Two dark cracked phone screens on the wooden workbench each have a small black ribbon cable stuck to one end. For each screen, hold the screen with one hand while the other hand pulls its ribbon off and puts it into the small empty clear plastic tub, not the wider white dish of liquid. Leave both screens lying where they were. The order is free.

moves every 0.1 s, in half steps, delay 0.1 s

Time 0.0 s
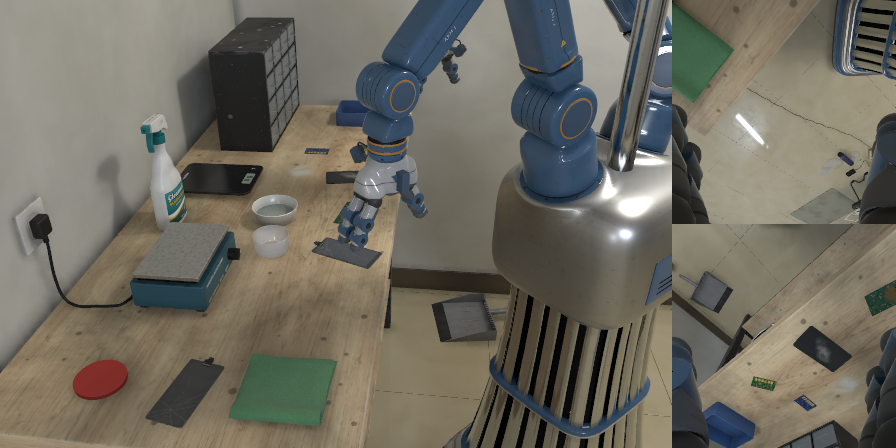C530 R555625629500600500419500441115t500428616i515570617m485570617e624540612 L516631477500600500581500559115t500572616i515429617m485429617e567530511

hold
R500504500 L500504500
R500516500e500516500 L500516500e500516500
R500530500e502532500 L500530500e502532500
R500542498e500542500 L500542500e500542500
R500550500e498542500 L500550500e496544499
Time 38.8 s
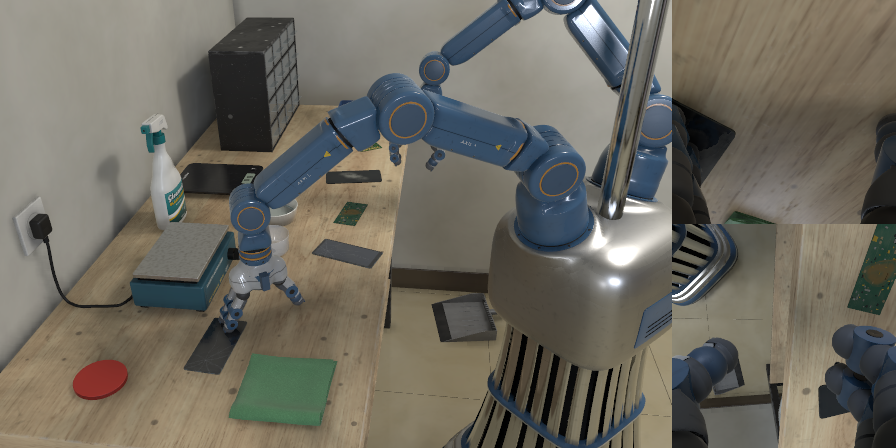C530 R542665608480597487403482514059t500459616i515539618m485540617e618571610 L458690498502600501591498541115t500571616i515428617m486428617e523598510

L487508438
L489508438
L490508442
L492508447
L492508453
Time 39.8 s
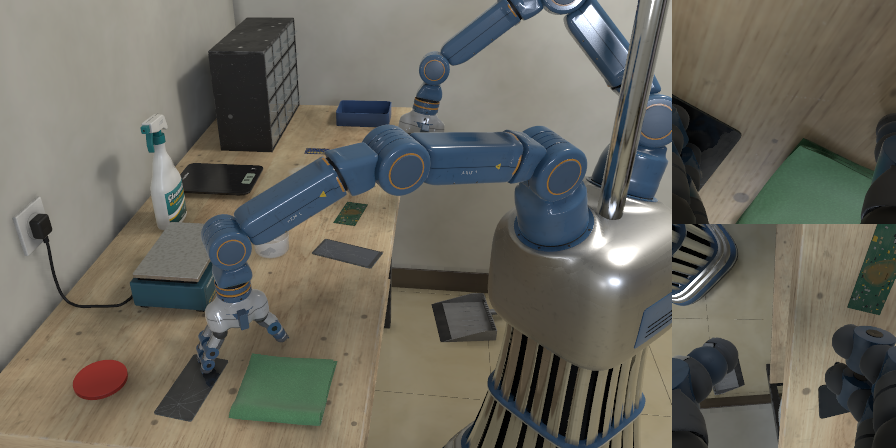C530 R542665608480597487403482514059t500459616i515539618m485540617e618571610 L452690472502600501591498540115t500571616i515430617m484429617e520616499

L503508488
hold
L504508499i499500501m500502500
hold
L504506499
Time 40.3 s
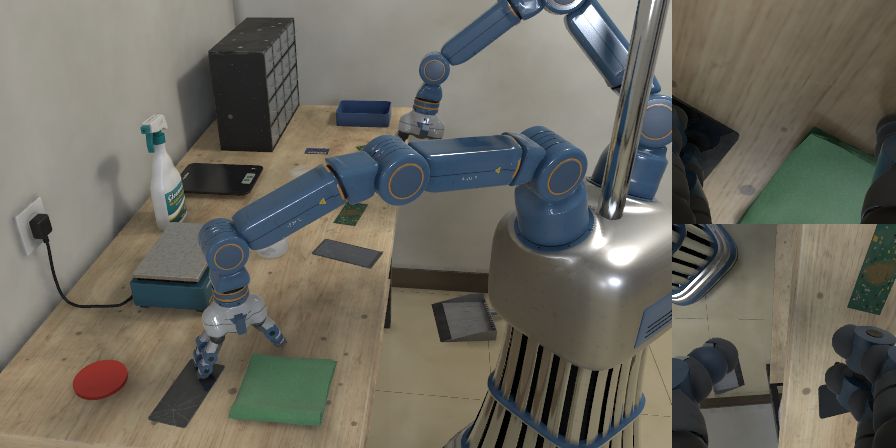C530 R542665608480597487403482514059t500459616i515539618m485540617e618571610 L451690470502600501591498540115t500571616i515429617m484428617e520619498

L504490499
L504470501
L509446504
L519430508i501500499m501500500
L540432515500500500500
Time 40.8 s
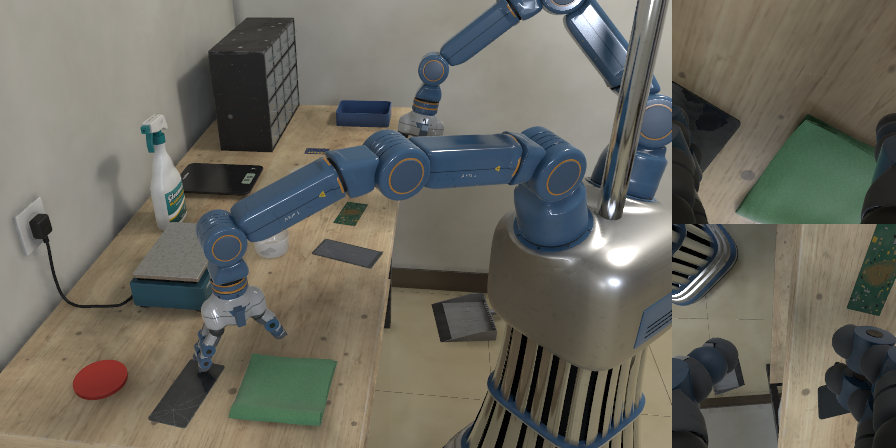C530 R542665607481597488403482514059t500459616i515539618m485540617e618571610 L452684470503600502591496541115t500571616i514429618m484430617e521615499

L560442524i501500499
L575452531500500502500
R502500500 L580462535
L578470534e561416512
L570474528500500500500
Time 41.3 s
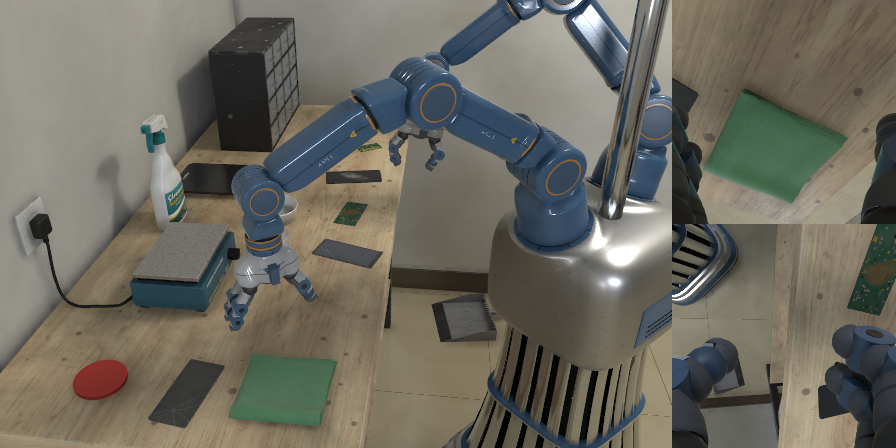C530 R542665607481597488403482514059t500459616i515539618m485540617e618571610 L469669477501600501591498541115t500571616i515430617m485430617e534585503

L558478523
L550482522500500500500
L541484517500500502500
L530488513
L517494508
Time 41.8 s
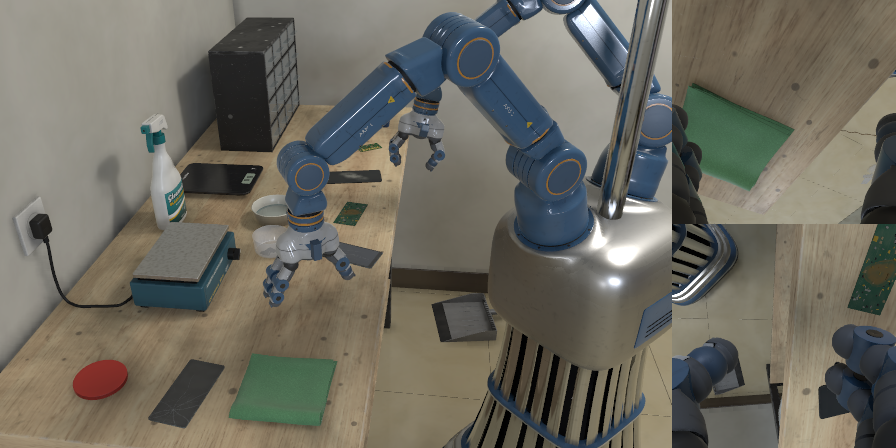C530 R542665608481597488403482514059t500459616i515539618m485540617e618571610 L484663484500600500591500541115t500571616i515430617m485430617e547570506

hold
hold
hold
hold
hold
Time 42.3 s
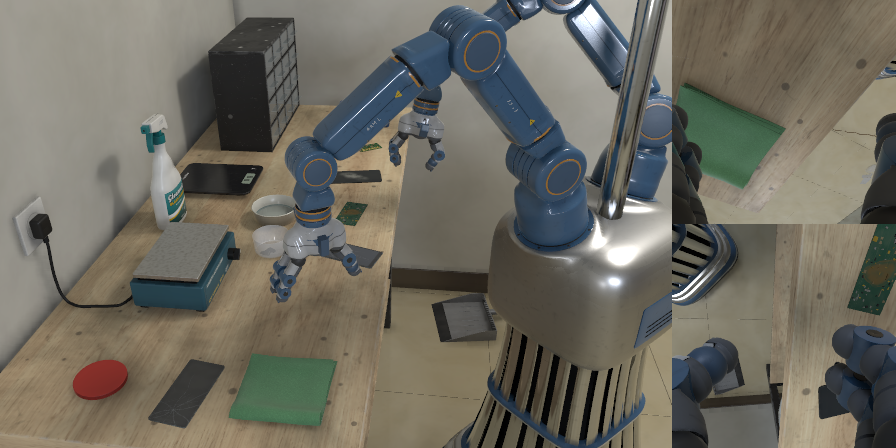C530 R542665607481597488403482514059t500459616i515539618m485540617e618571610 L486663485500600500591500541115t500571616i515430617m485430617e549569507

hold
hold
hold
hold
hold
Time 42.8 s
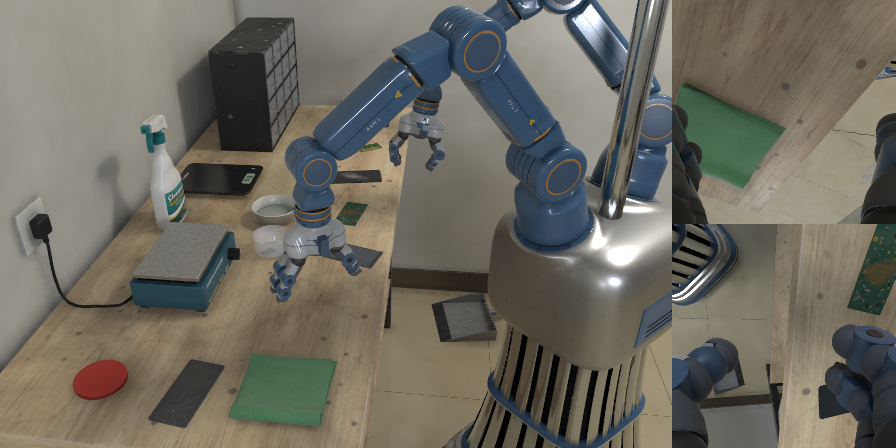C530 R542665607481597488403482514059t500459616i515539618m485540617e618571610 L486663485500600501591500541115t500571616i515430617m485430617e549569507

hold
hold
hold
hold
hold
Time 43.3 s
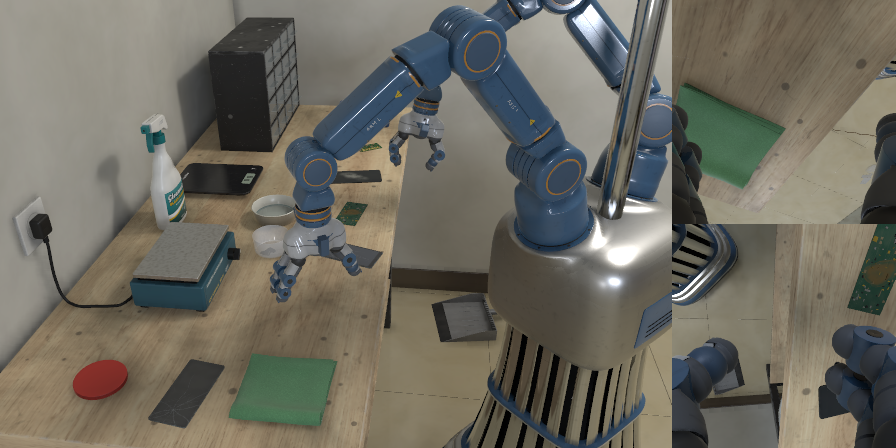C530 R542665607481597488403482514059t500459616i515539618m485540617e618571610 L486663485500600501591500541115t500571616i515430617m485430617e549569507

done
